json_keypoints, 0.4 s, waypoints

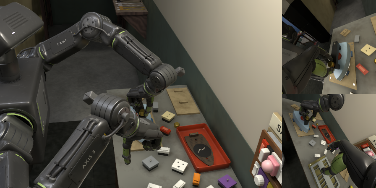R 379 -276 212, 0 0 -100, 82 57 0, 68, tips 15 5 125, 24 88 126, 6 88 126, -10 40 66, -21 39 59. L 437 17 126, 0 0 -100, 53 -85 0, 19, tips 15 -29 125, 24 -62 126, 7 -63 125, -10 -40 66, -21 -39 59. Base. Camera 271 -856 782, 15 82 -55, 99 -16 3
{"right": {"points": [378.8, -276.2, 331.6, 342.3, -300.9, 211.6, 414.8, -250.8, 211.6], "thumb": [15.3, 5.2, 124.7], "index": [24.1, 88.1, 125.7], "middle": [6.1, 88.5, 125.5], "ring": [-9.7, 40.2, 65.6], "little": [-21.4, 39.4, 59.2]}, "left": {"points": [436.8, 16.7, 246.5, 447.4, 0.4, 126.5, 426.7, 33.3, 126.5], "thumb": [15.2, -28.7, 124.6], "index": [24.5, -62.1, 126.0], "middle": [6.5, -63.2, 125.2], "ring": [-9.9, -40.2, 65.8], "little": [-21.3, -39.0, 59.4]}, "base": [0.0, 0.0, 0.000]}

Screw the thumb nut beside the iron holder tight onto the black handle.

{"right": {"points": [378.8, -276.3, 331.8, 342.3, -300.9, 211.8, 414.9, -250.8, 211.8], "thumb": [15.2, 4.7, 124.7], "index": [24.2, 88.3, 125.7], "middle": [6.1, 89.4, 125.5], "little": [-21.0, 39.5, 59.3]}, "left": {"points": [436.1, 16.8, 245.5, 437.8, 6.0, 125.4, 434.7, 28.1, 125.5], "thumb": [15.3, -39.2, 121.8], "index": [22.8, -55.1, 123.6], "middle": [6.6, -59.3, 123.7], "ring": [-9.9, -40.2, 63.8], "little": [-21.3, -39.0, 57.4]}, "base": [-0.1, 0.1, 0.000]}
